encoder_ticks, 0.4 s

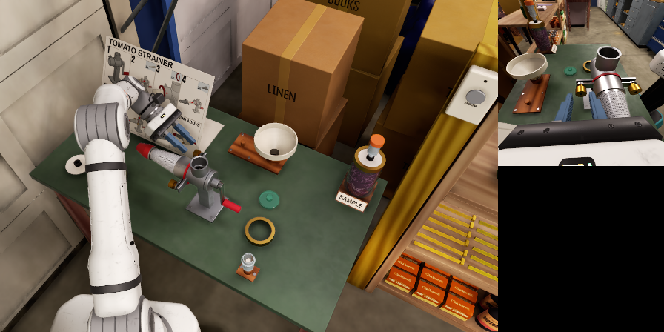R joints -13 50 77 -41 96 -43, 608 -22 172, -38 -76 -53, -91 40 7, 30. Torso joints 489. Camera -137 -260 1111, 59 4 -81, 9 -100 2
1899,2620,2926,1580,3140,1558,30,489

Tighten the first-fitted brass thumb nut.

1908,2615,2951,1576,3120,1567,30,489
